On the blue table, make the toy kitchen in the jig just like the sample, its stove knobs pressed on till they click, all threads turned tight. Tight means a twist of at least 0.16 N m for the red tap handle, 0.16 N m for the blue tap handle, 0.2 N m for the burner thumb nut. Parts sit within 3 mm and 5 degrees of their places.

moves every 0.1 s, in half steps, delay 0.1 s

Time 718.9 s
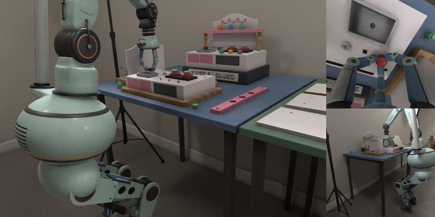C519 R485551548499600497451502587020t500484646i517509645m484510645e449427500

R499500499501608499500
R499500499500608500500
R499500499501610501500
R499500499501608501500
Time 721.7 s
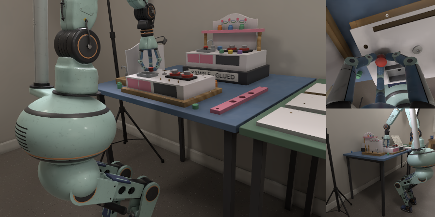C519 R484552548502600501510501401026t500480647i520512646m481510646e448426499

R501500499499386501500t500497500
R503500500497382500500m499501501
R501500499497384500500t500497501i500500501
R501500499497382500500
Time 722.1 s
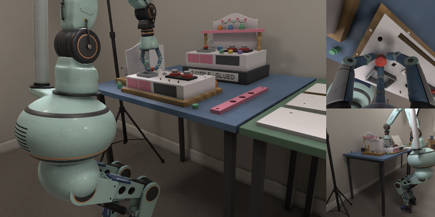C519 R484551548501600500582500443030t500477646i521512646m480511646e448426499

R500500500500384500500
R501500501500382500500
R500500500500380500500
R500500500499382499500i501500500
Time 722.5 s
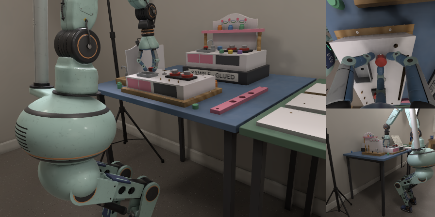C519 R484551548500600500596500528032t500476647i521512647m479512647e448426499

R500500500499386499500
R500500500499384501500
R500500500499380501500m499500500
R500500500500382500500
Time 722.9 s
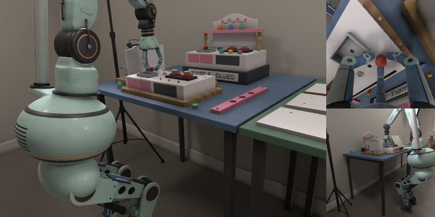C519 R484551548500600500539500592032t500476647i521512647m479512647e448426499

R500500500499384499500
R500500500499382499500
R500502500500384500500
R500500500500384500500
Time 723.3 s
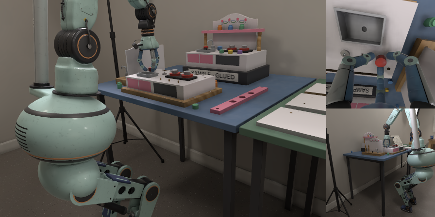C519 R484551548501600500453501588033t500476647i522512647m479512647e448426499

R500500500499382499500
R500500500499384499500
R500500500499384501500
R500500500499384501500
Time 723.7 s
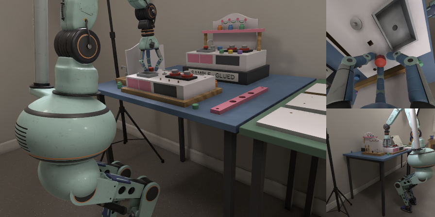C519 R484552548501600500402501519033t500476647i522512647m478512647e448426499

R500500500500388500500
R500500500500404500500
R500500500500430500500
R500500500500460500500
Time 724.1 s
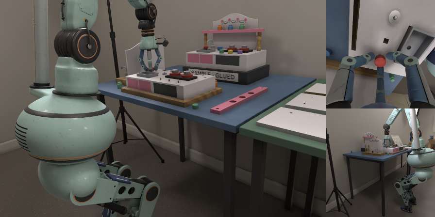C519 R484552548500600499418500442033t500476647i522512647m478512647e448426499

hold
R500500500501498499500
hold
hold
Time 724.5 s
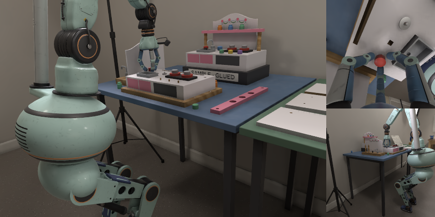C519 R484552548500600500430500428033t500476647i522512647m478512647e448426499

R500500500499506501500t500505500i495498500m505498500
R500500500500514500500
R500500500500532500500t500506500i495498500
R500500500500552500500t500501500i495497500m505497500
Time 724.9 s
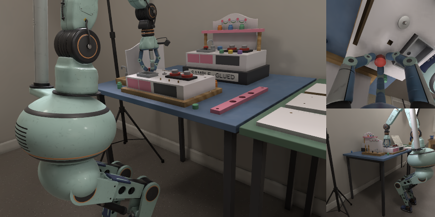C519 R484552548500600500427500432026t500479647i519511647m481511647e448426499

R500502500500578500500i495497500
R500500500500598500500t500506497i494497497m505496497
R500500500500608500500t500514494i486493492m514491492
R503500500500610500500t500521490i478488485m522485485
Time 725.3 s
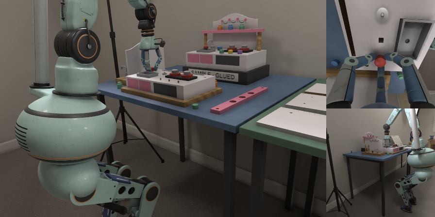C519 R484552548500600500402500481023t500479647i516509648m484511648e448426499

R501500499500610500500t500521490i477488485m523484484
R500500500501610499500t500519490
R500500500501610499500
R500498500501610501500
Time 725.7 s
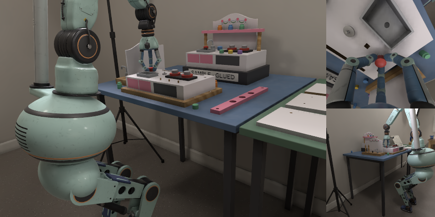C519 R484552548501600500420501560020t500482646i515509646m485511646e448426499

R500498500501610501500m522483484
R501500499500612500500
R501500499500612500500
R501498499500612500500
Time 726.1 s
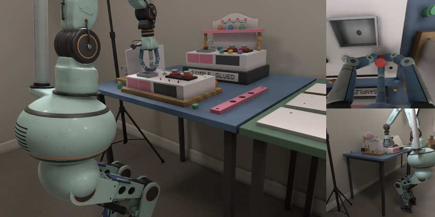C519 R484552548501600500490500600020t500483646i515509646m485511646e448426499

R501498499500610500500
R501500499501610499500i476488485
R501498499501610499500
R501498499501610501500
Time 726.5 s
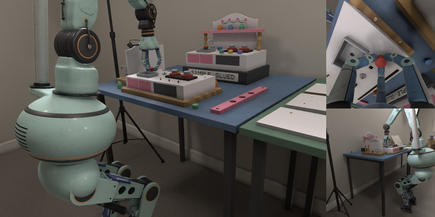C519 R484552548501600499568500574020t500482646i516509646m485511646e448426500

R501500499501608501500
R500498497500612500500m521482485
R500498497500610500500
R500500497501610499500
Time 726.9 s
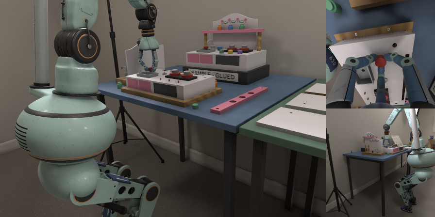C519 R484552548500600500600500499020t500482646i516509646m485510646e449426500

R500500497501612499500
R499498499500608500500
R499498499500608500500
R499500499500612500500
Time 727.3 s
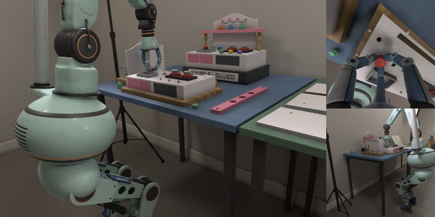C519 R485552548500600500567500426020t500482646i515509646m484509646e448426499

R499500499500612500500
R499498499500610500500
R499498499500592500500
R499500499500570500500
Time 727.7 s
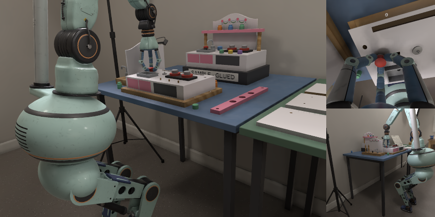C519 R485552548500600500490500400020t500482646i515509646m484509646e448426499

R499498499500538500500
R499498499500512500500
hold
hold
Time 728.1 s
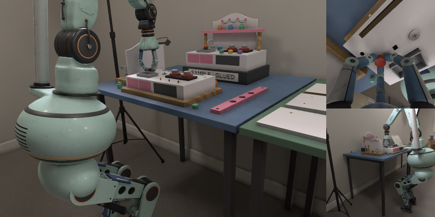C519 R485552548500600500458500409020t500482646i515509646m484509646e448426499

R500498500500494500500t500510496i487494494m512492494
R500498500500484500500t500501500i499500500m501500500
R500498500500460500500t500498500i502501500m498501500
R499500499500436500500t500496500i504502500m497502500
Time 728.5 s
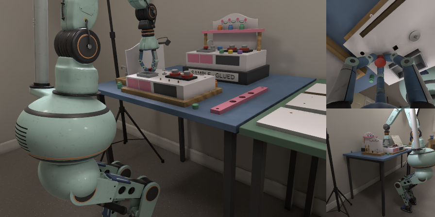C519 R485552548500600500463500407021t500481647i515509647m483509647e448426499

R499500499500414500500t500496499m497502499
R500500500500398500500
R500500500499394499500i502501500m499501500
R500500500499392499500i502501500
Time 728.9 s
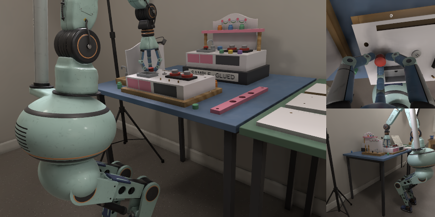C519 R484552548500600500523500403029t500476646i519511647m480511646e448426499

R500500500499392501500
R500500500499392501500m499500500
R500500500500392500500
R500500500500392500500
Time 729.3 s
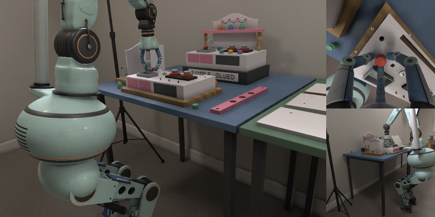C519 R484552548500600499587499450032t500476646i521512647m480512646e448426499

R500500500500392500500
R500500500500392500500
R500500500500392500500
R500500500499392499500
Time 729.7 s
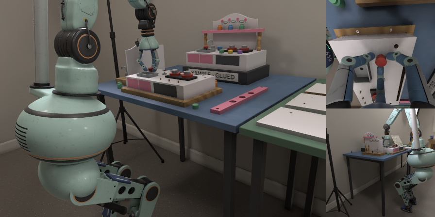C519 R484552548500600500595500530032t500476646i521512647m479512646e448426499

R500500500497392500500
R500500500499390501500
R501500501500392500500
R500500500500392500500
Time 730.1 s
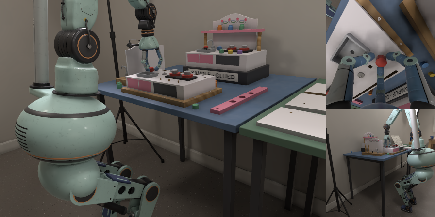C519 R484552548500600500543500590032t500476646i521512647m479512646e448426499

R500500500499392499500
R500500500499394499500
R500500500500394500500
R500500500499394501500
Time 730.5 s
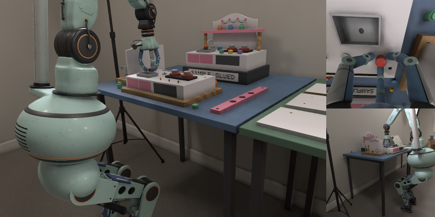C519 R484552548501600500463501593032t500476646i521512647m479512646e448426499

R500500500500394500500
R500500500500392500500
R500498500499392499500
R500500500499390499500
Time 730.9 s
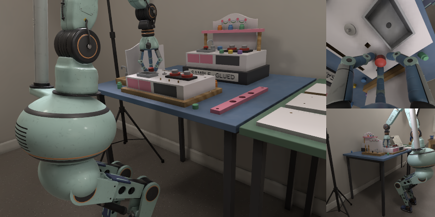C519 R484552548500600500407500537032t500476646i521512647m479512646e448426499

R500500500500392500500
R500500500500394500500
R500500500500410500500
R500500500500432500500
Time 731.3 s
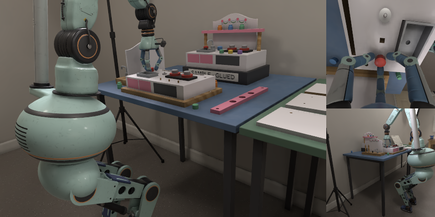C519 R484552548500600500410500457032t500476646i521512647m479512646e448426499

R500500500500462500500
R500500500500486500500
hold
hold
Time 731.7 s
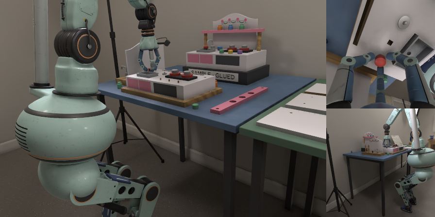C519 R484552548500600500428500431032t500476646i521512647m479512646e448426499

R500500500500508500500t500504500i495497500m504498500
R500500500500516500500
R500500500500532500500t500504500m504498500
R500500500500550500500t500504500i495497499m504498500
